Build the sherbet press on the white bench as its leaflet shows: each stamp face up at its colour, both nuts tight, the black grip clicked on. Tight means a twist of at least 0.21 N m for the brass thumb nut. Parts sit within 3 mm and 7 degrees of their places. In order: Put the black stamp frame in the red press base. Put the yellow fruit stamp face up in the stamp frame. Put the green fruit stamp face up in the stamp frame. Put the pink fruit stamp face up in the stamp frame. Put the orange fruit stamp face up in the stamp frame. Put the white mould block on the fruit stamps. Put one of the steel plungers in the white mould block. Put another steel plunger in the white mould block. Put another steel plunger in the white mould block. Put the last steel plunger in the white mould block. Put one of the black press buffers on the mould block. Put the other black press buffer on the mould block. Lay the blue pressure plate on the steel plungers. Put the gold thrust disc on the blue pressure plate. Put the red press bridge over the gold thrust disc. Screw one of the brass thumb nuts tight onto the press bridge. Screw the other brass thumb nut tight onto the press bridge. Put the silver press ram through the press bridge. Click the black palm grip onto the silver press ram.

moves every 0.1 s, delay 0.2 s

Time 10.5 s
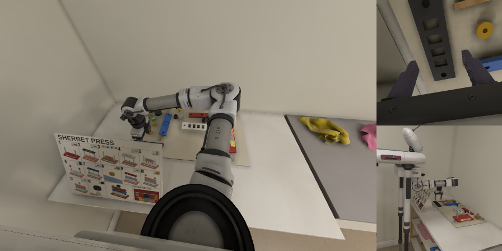C550 R441653347500600500515500599070e527571333 E507550

R500505499
hold
hold
R499507501500501500500
R497515501500502500500
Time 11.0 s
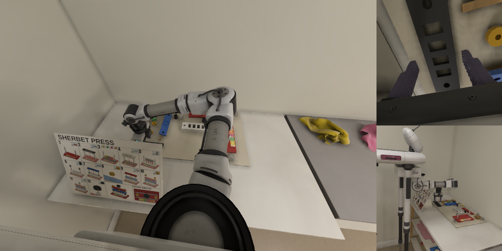C550 R441657347500600500514500599070e526573333 E507550

R498516501
R499512500
R500506500
hold
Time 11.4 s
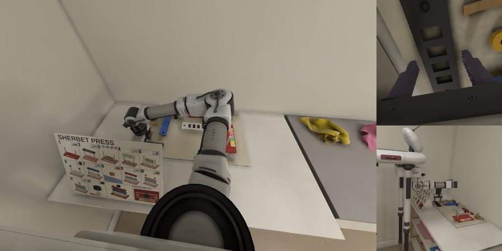C550 R440663347500600500516500599070e525577334 E507550

hold
R500500500500500500460
R500500500500500500460
R500500500500500500460
hold
R500500500500500500460
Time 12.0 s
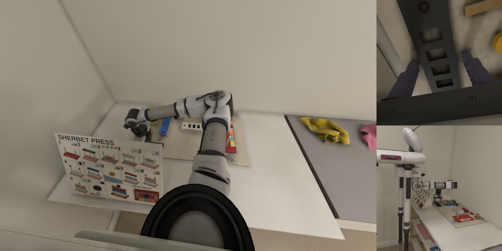C550 R440664347500600500516500599065e525577334 E507550

R500500500500500500460
R500500500500500500490
R500500500500500500490
R500500500500500500490
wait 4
R504486501500502500500
R511472502500504500500
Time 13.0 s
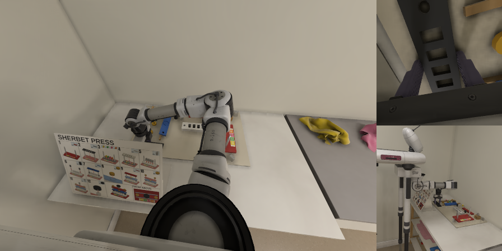C550 R440664347500600500516500599054e525577334 E507550

R525466503500509500500
R538466504500515500500
R545469506500518500500
R547473506500518500500
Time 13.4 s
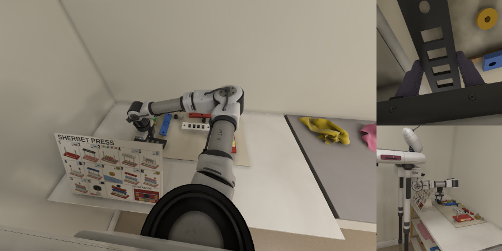C550 R451650348500600500529500596054e536568329 E507550

R549477506499519500500
R549480506499519500500
R549482507500519500500
R549483507500519499500
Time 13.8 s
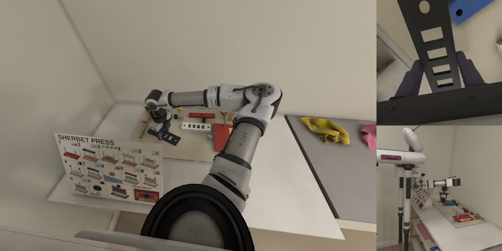C550 R472640351500600500555500583054e553561318 E507550

R549485506500519499500
R549485507500519500500
R549486506500519500500
R550487506500519500500e521495470
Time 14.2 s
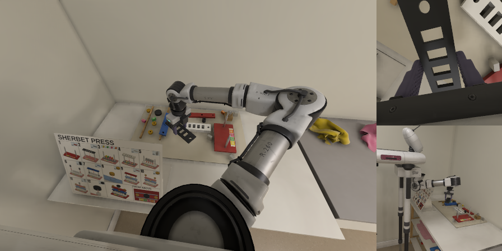C550 R493633354500600500577500564054e566555304 E507550

R549489506500519500500e520497470
R549490506500519500500
R550490507500519500500
R549491507499519500500
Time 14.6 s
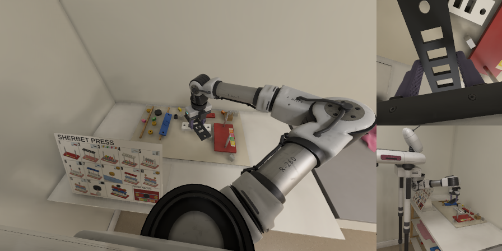C550 R515628356500600500592500539054e575553291 E507550

R549493506500519499500
R549494506500519499500
R549497506500519500500
R547501506500518500500
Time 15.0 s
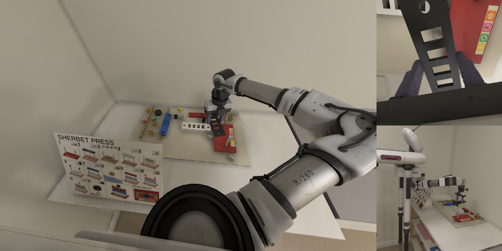C550 R537624359500600500599500511054e580552281 E507550

R536509504500514499500
R522515502500509499500
R510511501
hold
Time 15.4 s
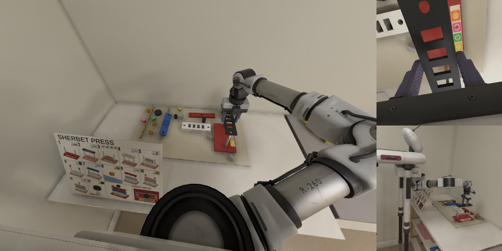C550 R552628361500600500599500489054e582554277 E507550

R499500500
hold
hold
hold
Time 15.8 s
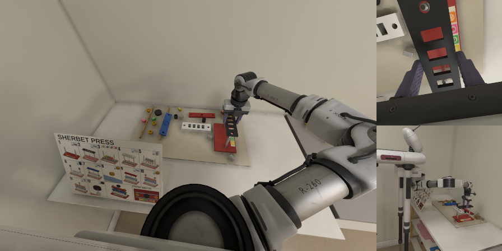C550 R553629361500600500599500489054e582554277 E507550

R499501500
R498502501500501500500
R497504501
R498505501
R499505500
